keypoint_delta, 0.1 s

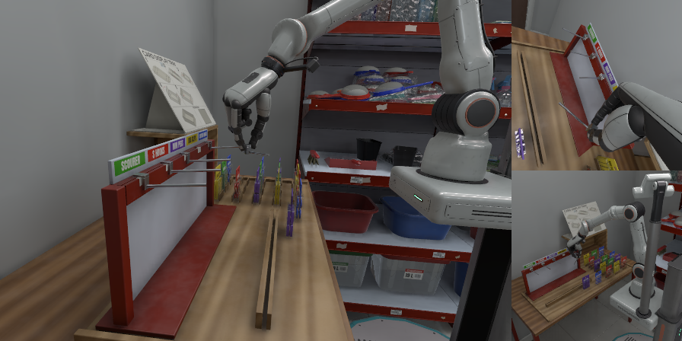R -18 108 748, 1 98 21, -86 11 -49, 0, tips 21 51 177, 23 81 178, 9 63 89, -14 60 80, -31 59 73. Base. Camera 356, 1 24 97, 100 -4 0

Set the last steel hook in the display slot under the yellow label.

R477485499493504486497503480t502512497i502488496m500500500r500500500l501499501 B500500500
